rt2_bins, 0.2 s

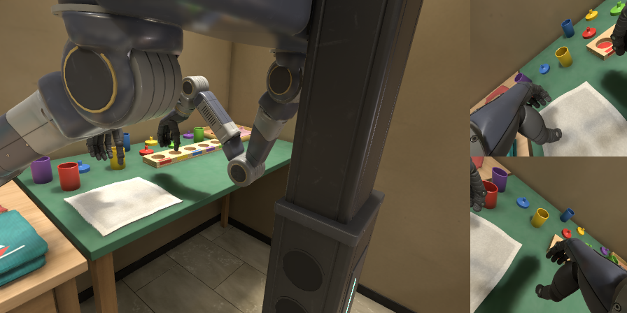R 513 -174 134, -6 4 -100, 100 0 -6, 58, tips 15 10 124, 21 83 126, 4 83 126, -12 84 121, -27 86 109. L 514 27 133, -5 -5 -100, -100 0 5, 58, tips 15 -10 125, 21 -83 125, 4 -83 125, -13 -84 121, -27 -86 109. Base. Camera -215 377 417, 58 -74 -33, -77 -63 7

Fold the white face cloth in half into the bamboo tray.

0 128 128 128 128 128 128 102 128 128 128 128 128 128 128 128 128 128 128 128 128 128 128 128 128 128 128 128 128 101 128 128 128 128 128 128 128 128 128 128 128 128 128 128 128 122 155 128
